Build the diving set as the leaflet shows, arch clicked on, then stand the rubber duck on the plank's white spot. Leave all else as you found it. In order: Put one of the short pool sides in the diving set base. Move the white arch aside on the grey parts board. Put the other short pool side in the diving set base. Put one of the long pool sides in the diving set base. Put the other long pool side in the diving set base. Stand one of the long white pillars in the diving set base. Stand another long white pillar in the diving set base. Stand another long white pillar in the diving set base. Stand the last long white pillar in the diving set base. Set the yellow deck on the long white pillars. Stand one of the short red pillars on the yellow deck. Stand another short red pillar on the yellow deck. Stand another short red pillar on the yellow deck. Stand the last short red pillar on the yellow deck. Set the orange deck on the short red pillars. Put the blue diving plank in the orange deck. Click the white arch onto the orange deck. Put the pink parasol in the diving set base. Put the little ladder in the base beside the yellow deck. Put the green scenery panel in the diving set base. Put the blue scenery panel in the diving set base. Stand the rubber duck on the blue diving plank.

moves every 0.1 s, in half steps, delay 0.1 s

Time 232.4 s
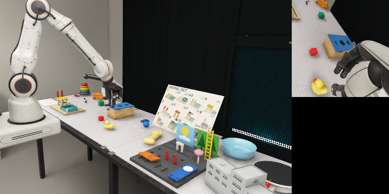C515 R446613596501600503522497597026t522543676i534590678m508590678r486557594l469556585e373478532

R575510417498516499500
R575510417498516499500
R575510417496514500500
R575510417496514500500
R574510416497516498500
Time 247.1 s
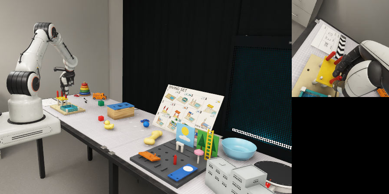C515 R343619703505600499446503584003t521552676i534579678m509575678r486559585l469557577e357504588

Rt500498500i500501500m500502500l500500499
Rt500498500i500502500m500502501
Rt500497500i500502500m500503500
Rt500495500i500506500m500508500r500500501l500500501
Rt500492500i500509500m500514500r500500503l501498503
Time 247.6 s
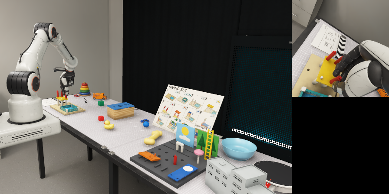C515 R343619703505600499446503584008t521549676i534581678m509577678r486559585l469557576e357504588

Rt500494500m500511500l501498504
Rt500497500r500500503l501498504
Rr500500503l501500502
Rl501500503
Rr499500503
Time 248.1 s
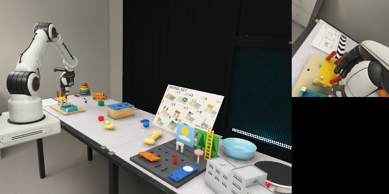C515 R343619703505600499446503584026t521542676i534590678m509590678r486559589l470555581e357504588

Rl500500502
Rr500499502l500501502
hold
Rr500499501
R500494496r500499501
R500480496
R502460497
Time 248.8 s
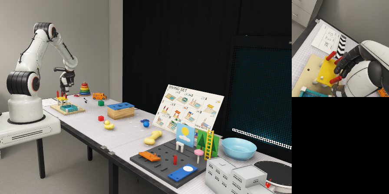C515 R343619703505600499446503584026t521542676i534590678m509590678r486558593l470556585e357504588

R503432495
R511412486500502500500
R532422463500506500500
R553446439500510500500
R568478422500512500500
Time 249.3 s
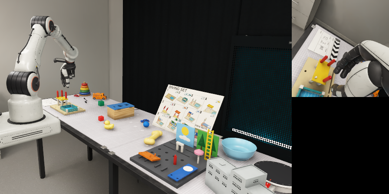C515 R348601698505600500449502586026t521542676i534590678m509590678r486557594l470556585e357496580

R573498418499514502500
R574510416497514501500
R576510415498514499500
R576510415498516499500
R576510415497516501500
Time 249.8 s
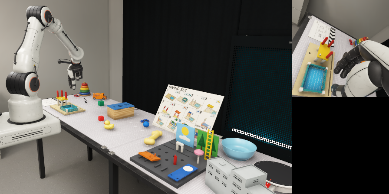C515 R368601676504600501461501592026t521542676i534590678m509590678r486557594l470556585e362485562

R574512416497514501500
R574512416497514498500
R577510413497516498500
R576510415498516499500
R574510416498516499500
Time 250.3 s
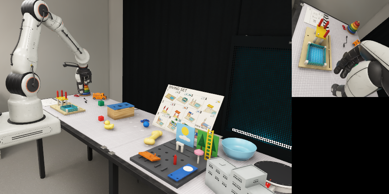C515 R388604653503600500475500597026t521542676i534590678m509590678r486557594l470556585e364479548

R574510416497516501500
R576512415496516500500
R575512417497514498500
R576512415498514499500
R576510415498516499500
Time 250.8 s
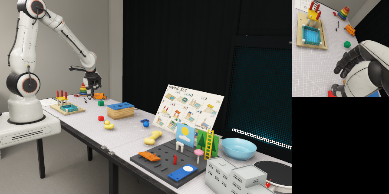C515 R408607631503600500490500599026t521542676i534590678m509590678r486557594l470556585e364477537

R575510417497516498500
R576512415497516498500
R576512415497516501500
R574512416497516501500
R576512415497518498500
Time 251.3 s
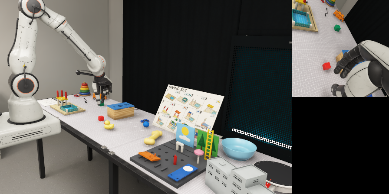C515 R428609608502600500505500600026t521542676i534590678m509590678r486557594l470556585e366477532

R576512415497518498500
R577510413498516499500
R577510413498516499500
R575512417496516500500
R574512419496516500500
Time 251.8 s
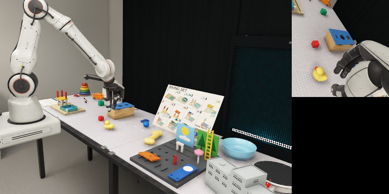C515 R449612585502600500520499598026t521542676i534590678m509590678r486557594l470556585e373478530

R574510416498518499500
R574510416498516499500
R577510413497516498500
R576510415497516498500
R573510418498516499500
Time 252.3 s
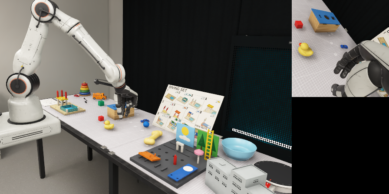C515 R469615562501600500535500594026t521542676i534590678m509590678r486557594l470556585e384481526

R575510417498516499500
R576510415498516499500
R573510418498516499500
R572510419498516499500
R572508419498516499500
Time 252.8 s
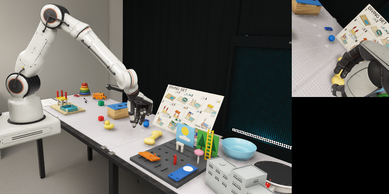C515 R489618540500600500549500587026t521542676i534590678m509590678r486557594l470556585e398487519

R573508418497516498500
R574510416497516498500
R573510418498516499500
R573508418499516497500
R571508421499516497500
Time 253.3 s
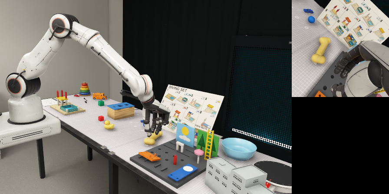C515 R510621517499600500561501579026t521542676i534590678m509590678r486557594l470556585e410497510

R572508419499514497500
R571508421498514499500
R567508426497514498500
R557514436498512496500
R545522452499510497500
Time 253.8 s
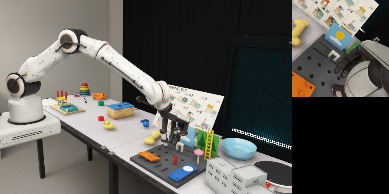C515 R529624495498600500571501571026t521542676i534590678m509590678r486557594l470556585e422512500

R526530471
R510532492
R499520502
hold
hold
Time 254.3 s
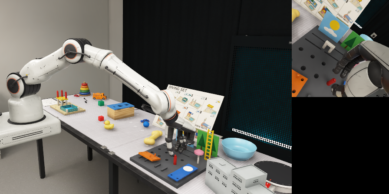C515 R534630490499600500573501568026t521542676i534590678m509590678r486557594l470556585e426522496

hold
hold
R498498503
hold
R496498502
hold
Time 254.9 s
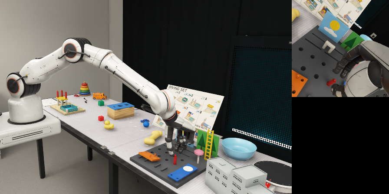C515 R534630490499600499573501568026t521542676i534590678m509590678r486557594l470556585e426521497

hold
hold
R497508501
R500518500
R500526500
R500526500
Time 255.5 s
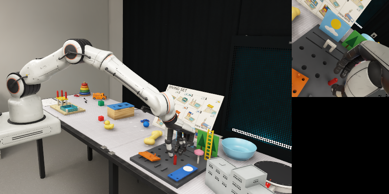C515 R534633490499600499573501568026t521542676i534590678m509590678r486557594l470556585e427522496

R497526501
R497524501
R497512501501502498500
R497500501
hold
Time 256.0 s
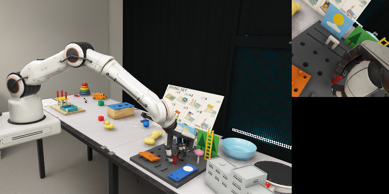C515 R534639490500600500574500568026t521542676i534590678m509590678r486557594l470556585e428526496

Rt500502500i500497500m500497500
Rt500504500i500495500m500495500
Rt500504500i500494500m500495500
Rt500504500i500494500m500495500
Rt500504500i500494500m500495500
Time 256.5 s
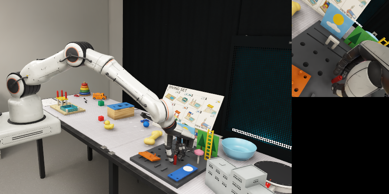C515 R534639490500600500574500568017t521546676i534585678m509585678r486557594l470556585e428525496

Rt500504500i499494500m500495500
Rt500504500i499494500m500495500
Rt500504501i500494500m500495500
Rt500504500i500495499m500494499
Rt500502499i500498499m500499499
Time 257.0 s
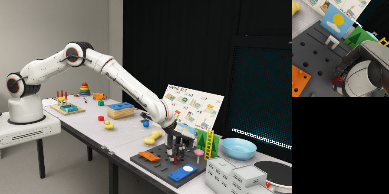C515 R534639490500600500574500568005t521551677i534576679m509578679r486557594l470556585e428525496

Rt501506497i499498498m500498498r500500497l500500497
Ri499499499r500500496l501500496
R498496499t500507499i499497500m500496499r500500496
R498486499t500506499r500500496l501501496
R497474501t500505499i499496499r500500496
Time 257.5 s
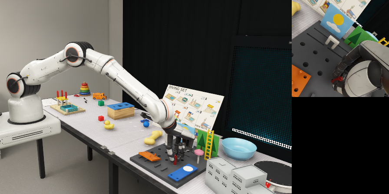C515 R534639490500600500574500568004t522552677i534576679m509578678r486557589l470556581e428525496

R497468501r500501496l500501497
R497472501r500501496l500501497
R499482502499500502500
R499492502t500506498r499502498l500501498
hold
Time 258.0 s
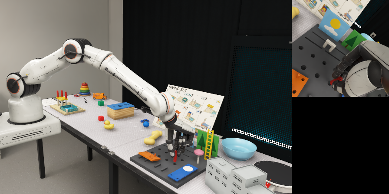C515 R534633490500600499574501567003t522551677i533575678m509577678r486558584l469558576e427522496

hold
R498480499
R496458502
R488434512500498500500
R477426526500496500500
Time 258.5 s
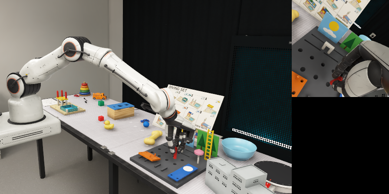C515 R533627491499600499574501568003t522552676i533575678m509577678r485559583l469558575e426520497

R459442553500490500500
R442470577500486500500
R434488587500484500500
R433492588502484501500
R430494589501484503500
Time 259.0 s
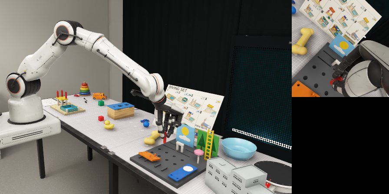C515 R520617508501600499566500575003t522552676i533575678m509577678r485559583l469558575e416504505

R433496585501484503500
R430494589502484501500
R433494588502484501500
R430494589502484501500
R431496584502484501500
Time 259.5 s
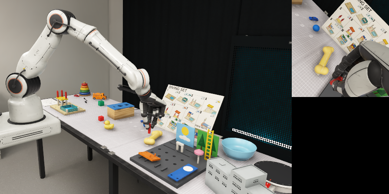C515 R503616532501600499554500584003t522552676i533575678m509577678r485559583l469558575e406493515

R428494585502484501500
R426494584501486503500
R425494586501484503500
R426494584502484501500
R428494581502486501500
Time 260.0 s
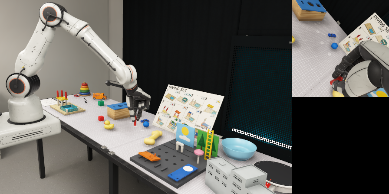C515 R483615556502600498541501591003t522552676i533575678m509577678r485559583l469558575e394485523

R426494581502484501500
R423494582502484501500
R425494579502484501500
R427494580503484502500
R427494580503484502500i500498499m500497498r500500499
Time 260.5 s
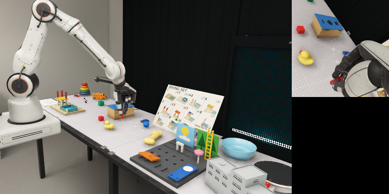C515 R463613578502600498527501596003t522552676i533575678m509577678r485559583l469558575e383481529

R426496577502486501500
R422494579502486501500
R421494578502484501500
R422494579502484501500
R424494576502484501500
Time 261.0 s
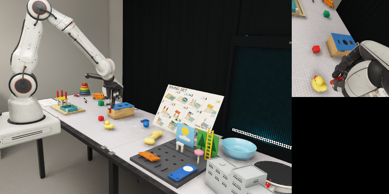C515 R442612600503600498513501599003t522552676i534575678m509578678r486559583l469558575e374478533

R424494576503484502500
R422494577503484502500
R421494578502484501500
R421492578502484501500
R423492575503486502500
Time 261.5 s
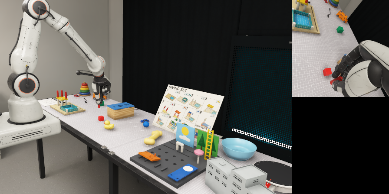C515 R421611621503600498498502600003t522552676i534575678m509578678r486559583l469558575e369478537

R423494575504486500500
R421494574504484500500
R420494576502484501500
R421492574502486501500
R419492573503486502500
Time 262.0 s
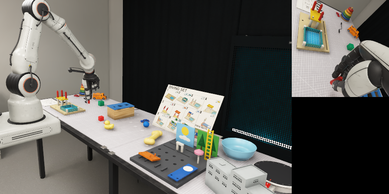C515 R400610642504600499484502599003t522552676i534575678m509578678r486559583l469558575e367479544

R420492571503484502500
R419492573502484501500
R417494572502486501500
R418492570503486502500
R418492570503484502500
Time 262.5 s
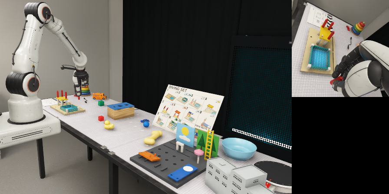C515 R378609662504600499470502595003t522552676i534575678m509578678r486559583l469558575e364481554

R417492569502484501500
R416492566502486501500
R416492566503486502500
R415492568503484502500
R415494568502484501500
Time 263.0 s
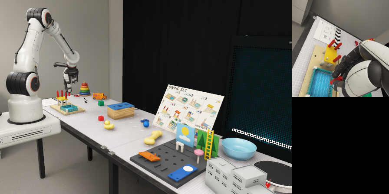C515 R355608682504600499456503590003t522552676i534575678m509578678r486559583l469558575e360487567

R419494566502486501500
R429502556503488502500
R447512543503490502500
R472524523
R493528508
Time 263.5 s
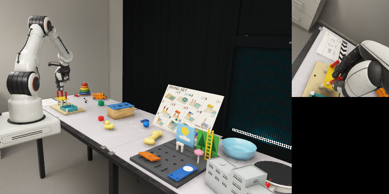C515 R336609697504600499446503584003t522552676i534575678m509578678r486559583l469558575e354495580

R502518501
hold
hold
hold
hold
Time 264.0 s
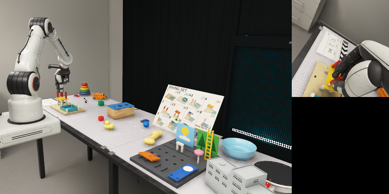C515 R336613697504600500446502584003t522552676i534575678m509578678r486559583l469558575e354497582

R502498497
R503498495
hold
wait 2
R501504498
R501510498
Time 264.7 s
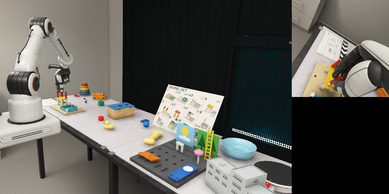C515 R336613697504600500446502584003t522552676i534575678m509578678r486559583l469558575e354497582

R502512497
R500510496
R499508497
R501504498
R501502498
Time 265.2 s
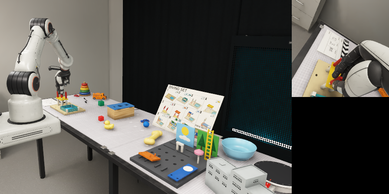C515 R336616697504600500446502584003t522552676i534575678m509578678r486559583l469558575e354498583

R501502498
R499506497
R499506497
hold
hold
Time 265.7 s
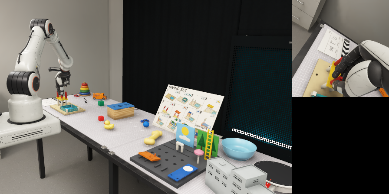C515 R336618697504600500446502584003t522552676i534575678m509578678r486559583l469558575e354499584

hold
hold
R499504497
R499508497t500505499i499498500m500497499
R499508497t500502500i500499500m500499500
Rt500499500i500501500m500501500
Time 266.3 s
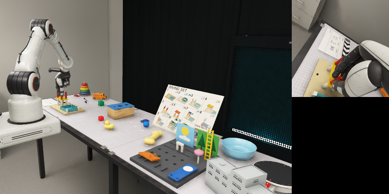C515 R336619697504600500446502584003t522552676i534575678m509578678r486559583l469558575e354499584

R502500497t500499500m500502500
Rt500498500i500503500m500502500
Rt500498500i500503500m500503500
Rt500494500i500508500m500507500r500499502l500499501
Rt500491500i500512500m500510500r500497504l501498505
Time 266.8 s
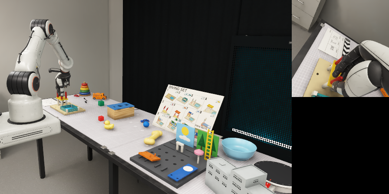C515 R336620697504600500446502584009t521549677i534579678m509581678r486559583l469558575e354500584

Rt500494500r501497505l501498506
Rt500498500r500498505l501499505
Rl501499503
Rr500500503l500500503
Rr500500503
Rl500500502
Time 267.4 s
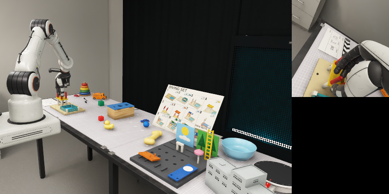C515 R336620697504600500446502584026t521543677i534590678m509590678r486556590l470555583e354500584

Rr500501502
Rr500501502
hold
R499494497
R499480497
R500460496
R504430493500502500500
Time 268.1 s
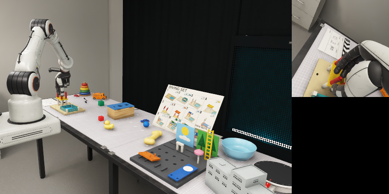C515 R336618697504600500446502584026t521543677i534590678m509590678r486557594l469555585e354499584

R514412488497506501500t500498500i500502500m500502500
R538424467495516501500t500492500i500508500m500508500
R562450446492526502500t500487500i500513500m500513500
R577478434489532503500t500484500i499516500m500516500
R582500433487534502500t500483500i499517500m500517500
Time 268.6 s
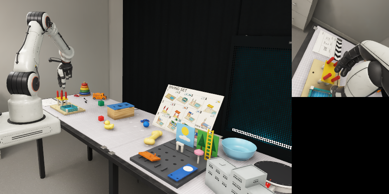C515 R344601690502600497456503590041t521535677i534598678m509598678r486557594l469555585e356490572

R583510431486536503500t500482500i500517500m500517500
R584510429486536503500t500482500i500517500m500517500
R583510428486534501500t500483500i500517500m500517500
R583512428487536499500
R584512426488536497500
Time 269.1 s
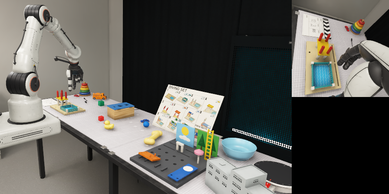C515 R366602671495599487488512599097t521508677i534626679m509626678r486557594l469555585e360483560

R583510424488534497500
R585510420488536497500
R582512421488536497500
R581512420489534496500
R579512419488534493500
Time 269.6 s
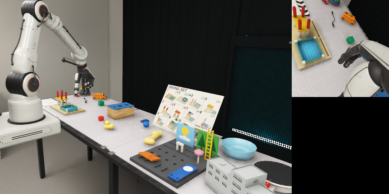C515 R388605650489597481522521595108t521502677i533631678m509631678r486557594l469555585e363480549

R580510417488536493500
R580510417488536493500
R578510416488534493500
R576512415489534491500
R576512415489536491500
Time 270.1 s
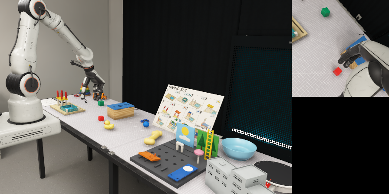C515 R409609628485596477553528580108t521502677i533631678m509631678r486557594l469555585e363478541

R575512417489534491500
R574510419487534490500
R575510414487536490500
R574510416488536488500
R575512414488536488500
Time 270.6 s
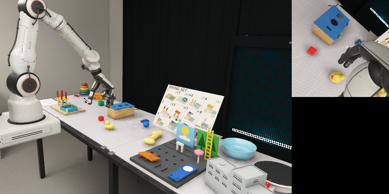C515 R429612606482595475578530555108t521502677i533631678m509631678r486557594l469555585e365477537

R573512413490534489500
R572510410490534489500
R572510410490536489500
R571510412490536489500
R573512409490534489500
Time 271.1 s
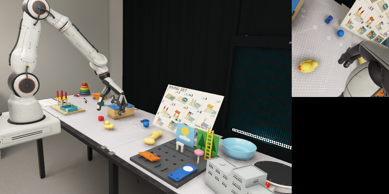C515 R448615582480595475594526523108t521502677i533631678m509631678r486557594l469555585e370478537

R571510409490534489500
R569510408491536488500
R567510412491534488500
R567512407493534489500
R566510409494534487500
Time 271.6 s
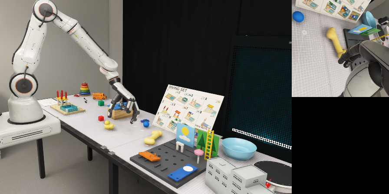C515 R467618558478595476597520489108t521502677i533631678m509631678r486557594l469555585e380481537

R563510407494534487500
R565510404495534485500
R562510404497534486500
R559510405497534486500
R560510403495536485500
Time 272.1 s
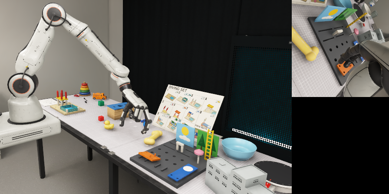C515 R485621533480596481590510458108t521502677i533631678m509631678r486557594l469555585e392485534

R560510403495536485500
R559510405497534486500
R553512411497532486500
R540524433497524489500
R524538461495514492500
